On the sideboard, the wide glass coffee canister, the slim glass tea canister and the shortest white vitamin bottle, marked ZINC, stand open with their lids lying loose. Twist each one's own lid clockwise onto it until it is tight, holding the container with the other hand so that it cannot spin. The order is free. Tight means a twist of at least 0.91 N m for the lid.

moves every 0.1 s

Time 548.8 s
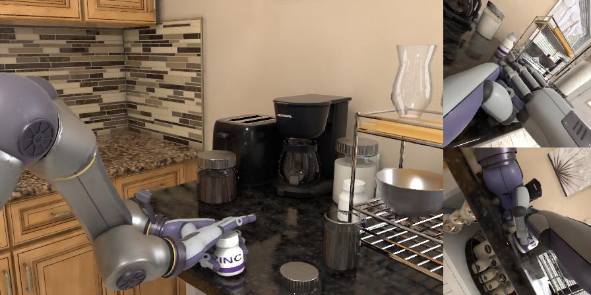C513 R507603429562575521530452583031t557616582i534660604m506667613r478660606 L506596432558525422420500441045t513479636i525418638m505417638r489472570

R500500501500500500500t509495501 L500500501500500500500
Rt510495501i499490511m500502498
R503503500t509496500 L503502499
Rt502500499i499495505r500501499
R499505500493498495500i499496504r500500499 L501502499t501470492
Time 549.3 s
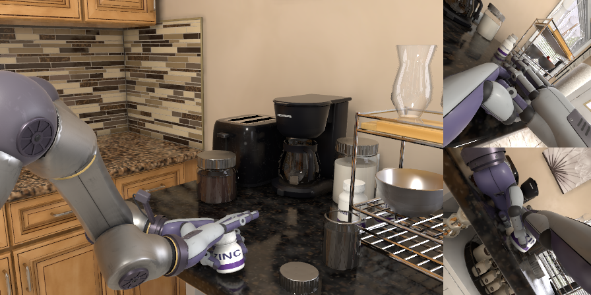C513 R507602430559577524533449579032t566612582i533652613m505670611r478661606 L506595432558523422420501440045t516480637i525418638m505417638r489472570

R498506501t499501500i499497503r500499500
R498505501496499499500t497501500i500498502r500499500
R498502501497498501500i500499501 L501502499
R498498500499497505500t499500500i500500501
R497495500502496508500t498501500i500501499r500500501 Lt500470492
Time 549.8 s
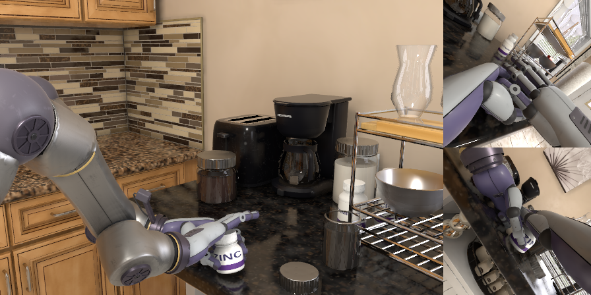C513 R507601429556579525534451580031t563613581i533653612m505670611r478660606 L506595432558524422420500440045t516480637i525418638m506417638r489472570

R496493499505496511500t498501500i500502498
R496493498507497514500i500502497r500501500
R496491497508497515500i500503496
R496490497508497515500i500503496 Lt499470492
R497486498509498516500i500503496
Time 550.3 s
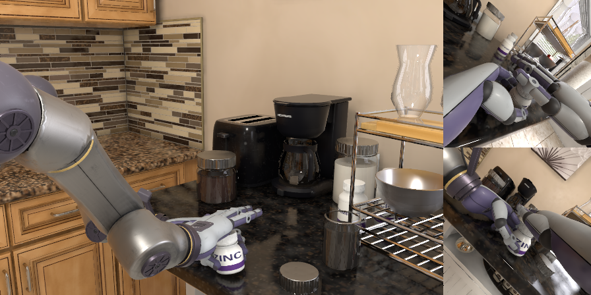C513 R503597429531586540543450575033t561614582i533657608m505670611r478661606 L506595432557526422420500441045t515480637i525418638m506417638r489472570

R498482499510500516500r500501499
R501478499511501515500
R501477500511501515500
R501479502511501515500
R501483504511501515500
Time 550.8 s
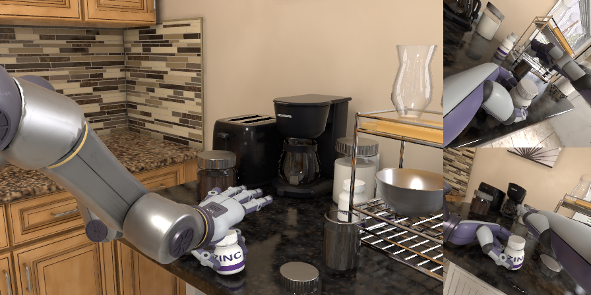C513 R502585430508583556559451565033t561614582i533658606m506670611r478662605 L506595432557526422420500441045t515480637i525418638m505417638r489472570

R500487506511501515500
R500489507511502515500
R500490507511502515500 Lt498470492i499514497
R500490507511501515500
R500490508511501515500
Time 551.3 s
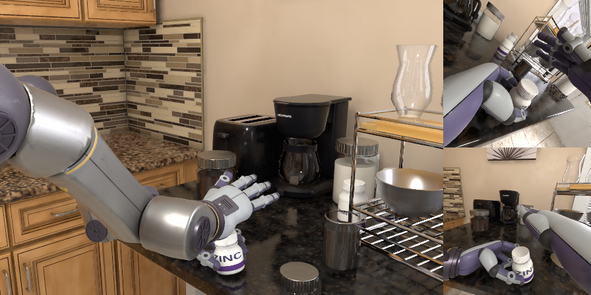C513 R502579434488569571573458554033t561614582i533658606m506670611r478662605 L506595432557526422420500441045t514480637i525418638m506417638r489472570

R501490508511501516500
R500490507511502516500
R500491507511502515500
R500491508511501515500 L500502500
R500491508511501515500
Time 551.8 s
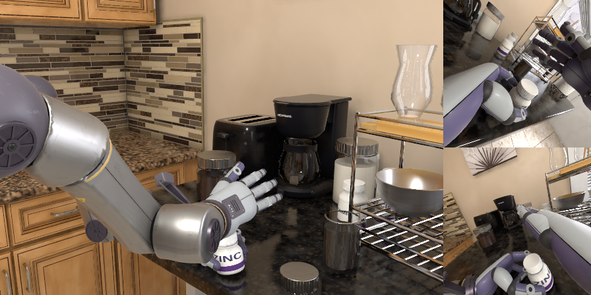C513 R501573439473548583585471544033t561614582i533658606m506670611r478662605 L506595432557526422420500441045t514480636i525418638m505417638r489472570

R499491507511501515500
R499492508510502515500
R500492508510502515500
R499491508511501514500
R499491508511501514500
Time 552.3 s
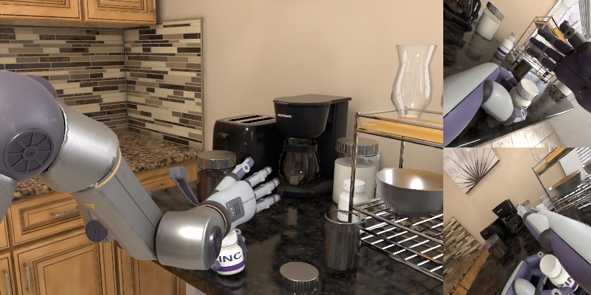C513 R500567444466522591592488537033t561614582i533658606m506670611r478662605 L506595432557526422419500441045t514480636i525418638m505417638r489472570

R498492508510501514500
R499494506508501512500
R500496504505501508500
R500498503503501504500
R500499501
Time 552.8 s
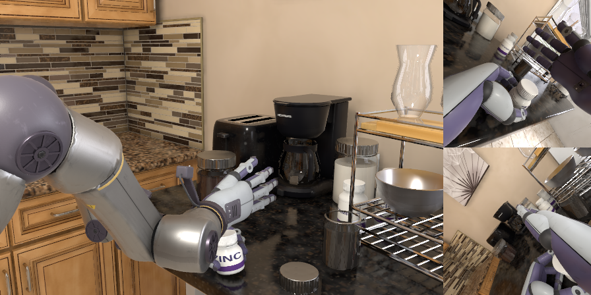C513 R500564446465507593594498535033t561614582i533658606m505670611r478662605 L506595432557526422419500441045t514480636i525418638m506417638r489472570

hold
hold
L501502500502500502500
L502502499504500505500
L502502498506500507500
L502502498507500507500
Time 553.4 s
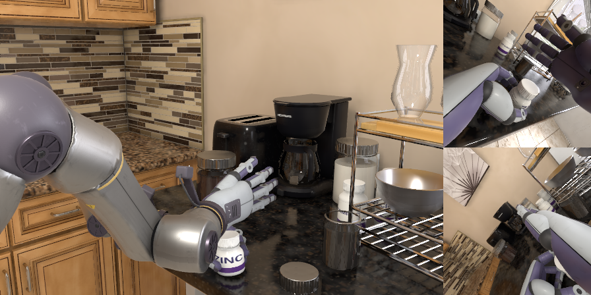C513 R500564446465506594594498535033t561614582i533658606m505670611r478662605 L507596431556532423419499441045t514480636i525418638m505417638r489472570

L502502498507500506500
L502503499506500505500t498477495i500511498m500513497
L501503499504500504500t499492499i500504499m500504499
Lt499500500i500499500m500499500
Lt499501500i500499500m500498500
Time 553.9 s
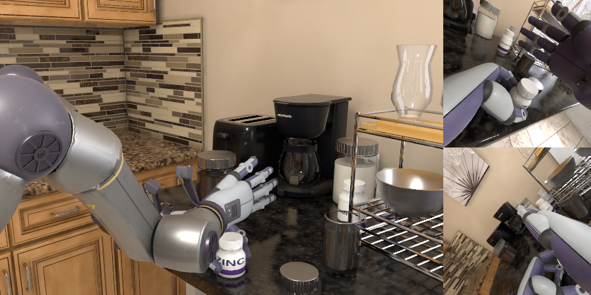C513 R500564446465507594594498535033t561614582i533658606m505670611r478662605 L507596431552544427419497441048t515481637i525417638m505416638r489472571

Lt499502500i500498500m500498500
Lt499502500i500498500m500498500
Lt500506500i500495500m500494500r500500503
Lt501506500i500495500m500492500r500499509
Lt502503500m500492500r500499512
